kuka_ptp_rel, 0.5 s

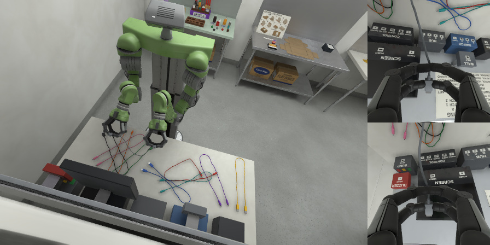R joints -21 -33 85 94 116 123 63, 519 -127 324, 76 -10 -65, 13 99 0, 0, tips 18 -6 129, 18 4 129, -18 13 130, -18 -14 130. L joints -27 -1 46 116 89 151 40, 517 101 324, 76 10 -65, -14 99 0, 0, tips 20 7 130, 18 -4 129, -18 -13 130, -18 14 130. Torso joints 736. Base. Camera 894 234 1124, -59 -3 -81, -23 96 14

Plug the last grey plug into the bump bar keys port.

R: PTP_REL {A1 -0.05, A2 0.01, A3 0.01, A4 -0.03, A5 -0.05, A6 0.01, A7 0.01}
L: PTP_REL {A1 0.05, A2 -0.01, A3 0.00, A4 0.03, A5 0.04, A6 0.01, A7 -0.01}
SET_base({forward 0.0, left -21.4, turn_left 0.07})
